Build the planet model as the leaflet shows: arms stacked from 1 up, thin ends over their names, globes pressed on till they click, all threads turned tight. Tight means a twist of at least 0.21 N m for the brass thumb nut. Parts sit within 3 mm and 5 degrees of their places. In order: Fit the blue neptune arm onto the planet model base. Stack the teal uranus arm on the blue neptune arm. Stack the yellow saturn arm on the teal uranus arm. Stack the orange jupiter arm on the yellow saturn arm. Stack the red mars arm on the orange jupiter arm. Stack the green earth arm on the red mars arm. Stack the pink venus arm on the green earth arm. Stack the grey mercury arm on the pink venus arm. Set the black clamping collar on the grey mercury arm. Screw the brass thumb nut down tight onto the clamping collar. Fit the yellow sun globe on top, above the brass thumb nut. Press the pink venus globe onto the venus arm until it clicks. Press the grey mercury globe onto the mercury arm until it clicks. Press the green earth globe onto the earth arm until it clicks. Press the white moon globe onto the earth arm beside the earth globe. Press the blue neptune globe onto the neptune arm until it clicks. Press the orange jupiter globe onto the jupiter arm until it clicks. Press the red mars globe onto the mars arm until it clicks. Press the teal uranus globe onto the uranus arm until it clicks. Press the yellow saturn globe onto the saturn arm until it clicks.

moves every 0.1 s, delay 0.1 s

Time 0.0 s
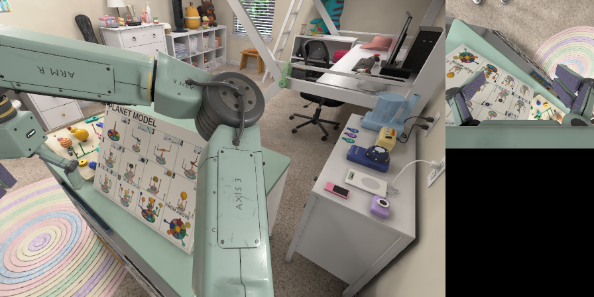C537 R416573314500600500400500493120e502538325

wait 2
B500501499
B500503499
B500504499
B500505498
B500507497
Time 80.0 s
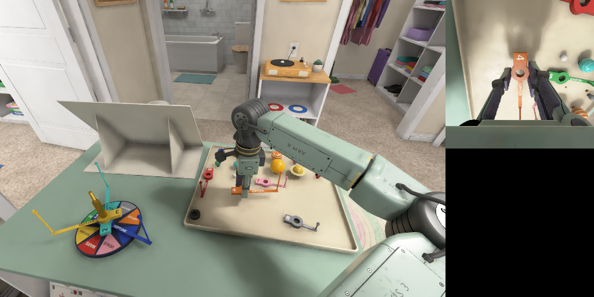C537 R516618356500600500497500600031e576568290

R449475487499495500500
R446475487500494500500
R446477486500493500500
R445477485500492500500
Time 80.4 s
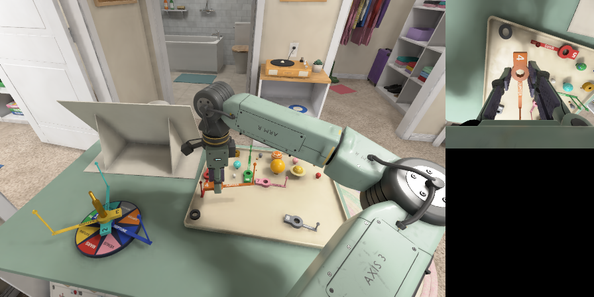C537 R493606350500600500489500599031e567559301

R444478485500492501500
R445478486500493501500
R444478486500493501500
R444478486500493500500
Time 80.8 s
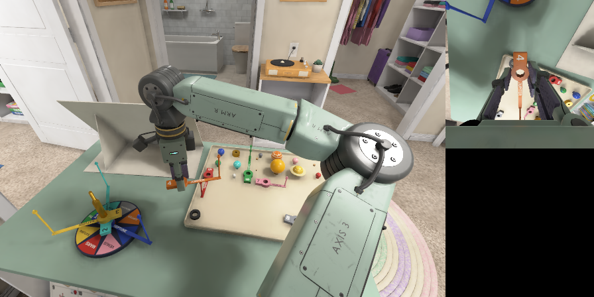C537 R469596343500600500478500597031e552551312

R445479486500493500500
R445480485500493501500
R445482485500494501500
R448487486500495501500
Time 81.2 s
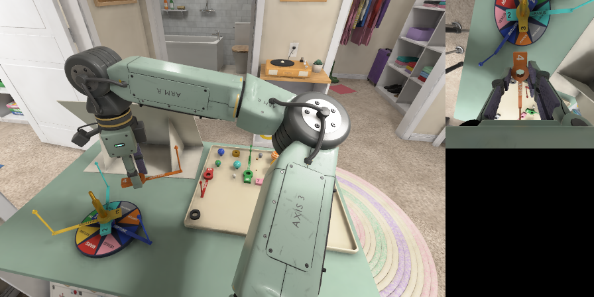C537 R445587337501600500468500595031e532544321

R453492488500497501500
R463500491500498501500
R472506493
R485510497
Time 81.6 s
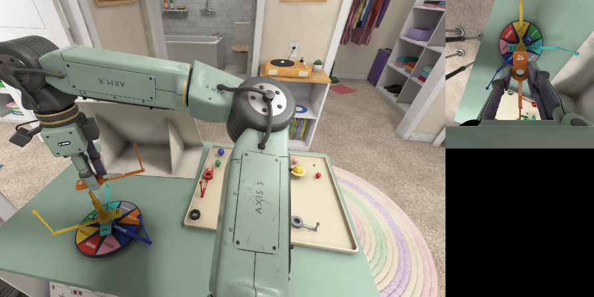C537 R425583332500600500463500593031e513540325

R494509499
R499506500
hold
hold
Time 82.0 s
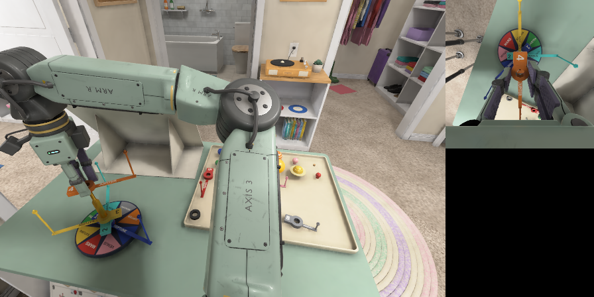C537 R421587331500600500462500593031e510541326

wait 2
R500503499
R500507499
R500511500
R500513500
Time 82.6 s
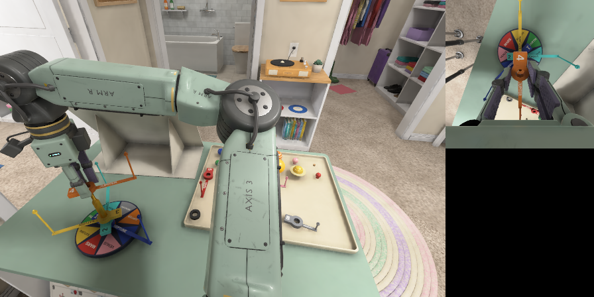C537 R421588331500600500462500593031e510542326

R500514500
R500515500
R500516500
R500515500
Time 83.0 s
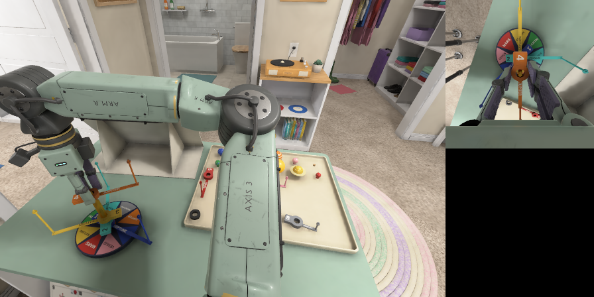C537 R421594331500600500462500593031e511544327

R500518500
R501522500
R500526500
R500525500
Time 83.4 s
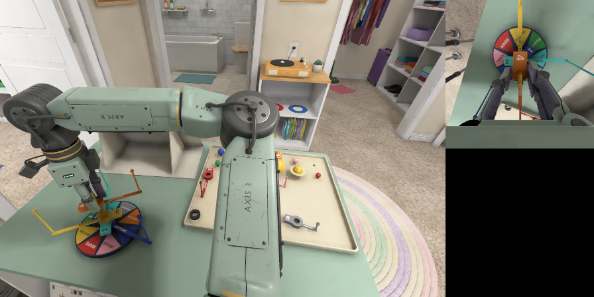C537 R421602331500600500462500593031e511548329

R500521500
R500515500
R500509500
R500505500
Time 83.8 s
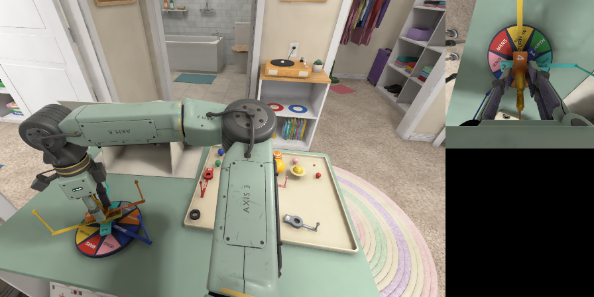C537 R421612331500600500462500593031e512552330

R500502500
R500501500
hold
hold
R500501500500500500510
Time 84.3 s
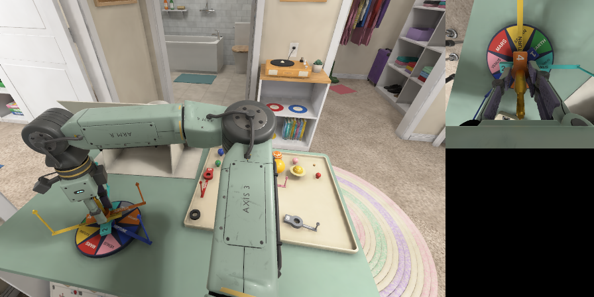C537 R421613331500600500462500593031e512552330

hold
hold
hold
hold
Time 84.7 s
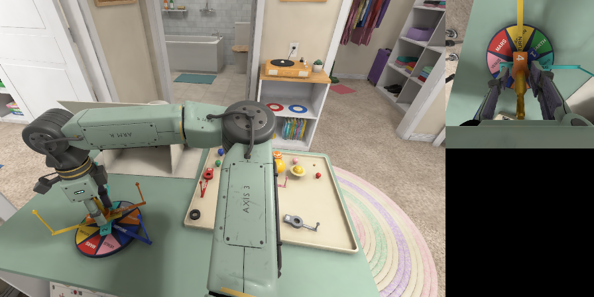C537 R421613331500600500462500593042e512553330

hold
R500495500
R501489500
R502479501500503500500
R505471501500507500500
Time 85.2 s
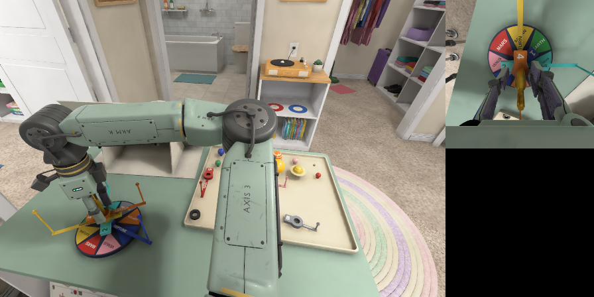C537 R421610331500600500463500593042e512551330

R513464502500515500500e511484492
R521463504500522500497e517494494
R528467507500528500500e523495492
R534474509499531499500
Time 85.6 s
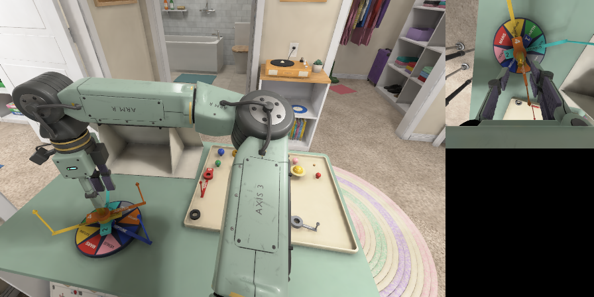C537 R427596332499600500483499598041e517546327

R538480511500534499500
R540485513500537499500e534493485
R539490516500537500500e531503489
R538494518500538500500e529501487
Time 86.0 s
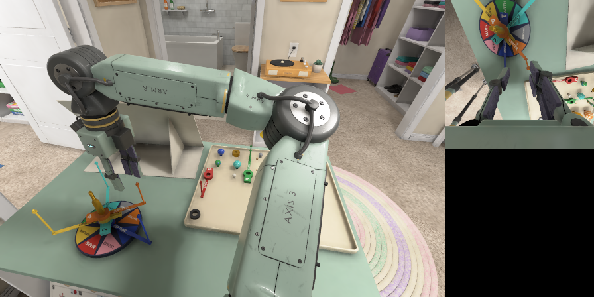C537 R444586337500600500539500592039e530542321

R538496519499539499500
R536498520499539499500
R535500522500540500500e521502488
R533501523501539500500e518508492
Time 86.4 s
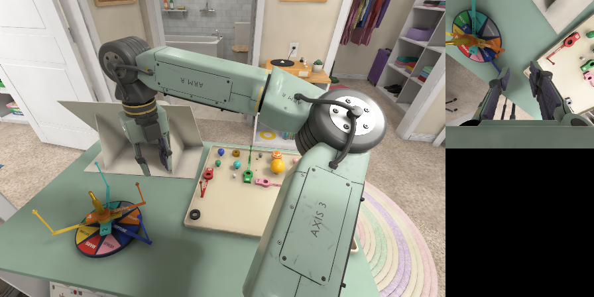C537 R460585346500600500583500555039e542541314

R532503525500539499500
R531505527500539499500
R529508528500538500500
R529511530500538500500e508506498
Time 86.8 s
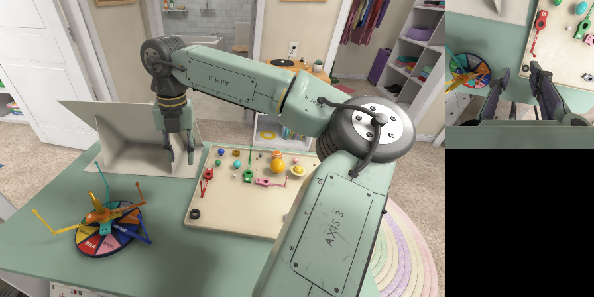C537 R474586357500600500600500500039e549542310

R527516531500537500500e507516504
R524522531501536499500e505515505
R521529529501535499500
R518534526501532500500
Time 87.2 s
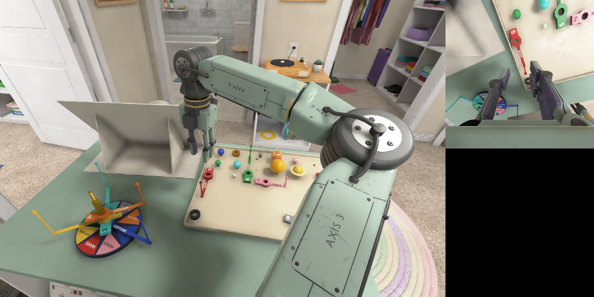C537 R484593368500600500588500453039e552546310

R514538521500528500500
R508538514500521500500
R504534508501512500500
R502528504501505500500
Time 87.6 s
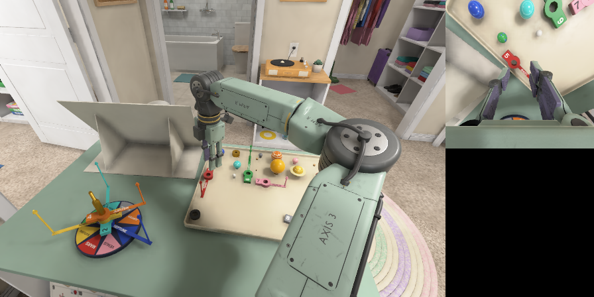C537 R491611378500600499559499420039e552552312

R501520502
R500512501
R500505500
hold
